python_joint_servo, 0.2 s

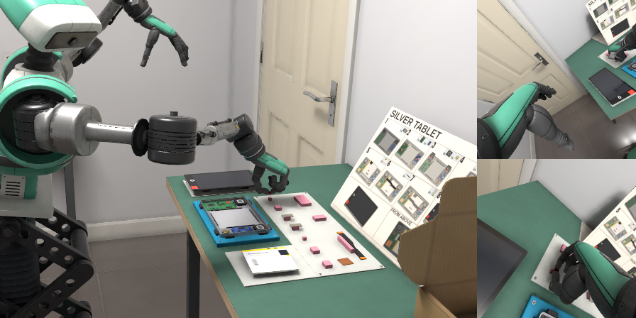R joints 101 37 -102 92 57 -61 66, 623 -115 868, -1 0 -100, 100 0 -1, 0, tips 18 35 106, 19 56 107, 7 43 66, -10 41 59, -21 41 53. L joints 116 65 -59 126 -90 105 -122, 401 208 1166, 0 0 -100, -100 0 0, 96, tips 15 12 123, 21 -106 124, 4 -106 125, -13 -107 122, -28 -104 102. Torso joints 208. Base. Camera 83 -1512 1494, 29 90 -33, 96 -29 3
right.servo_j([1.771, 0.652, -1.776, 1.608, 1.000, -1.058, 1.158])
right.gripper.move(0.000)
right.move_thumb(0.018, 0.035, 0.106)
right.move_index(0.019, 0.056, 0.107)
right.move_middle(0.007, 0.043, 0.066)
right.move_ring(-0.010, 0.041, 0.059)
right.move_little(-0.021, 0.041, 0.053)
left.servo_j([2.020, 1.141, -1.021, 2.196, -1.568, 1.832, -2.127])
left.gripper.move(0.096)
left.move_thumb(0.015, 0.012, 0.123)
left.move_index(0.021, -0.106, 0.124)
left.move_middle(0.004, -0.106, 0.125)
left.move_ring(-0.013, -0.107, 0.122)
left.move_little(-0.028, -0.104, 0.102)
torso.move(0.208)
base.move(0.000, 0.000, 0.000)

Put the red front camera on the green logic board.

right.servo_j([1.804, 0.737, -1.760, 1.768, 0.993, -1.128, 1.204])
right.move_thumb(0.018, 0.038, 0.104)
right.move_index(0.019, 0.055, 0.106)
right.move_middle(0.007, 0.044, 0.065)
left.servo_j([2.021, 1.140, -1.021, 2.197, -1.567, 1.833, -2.126])
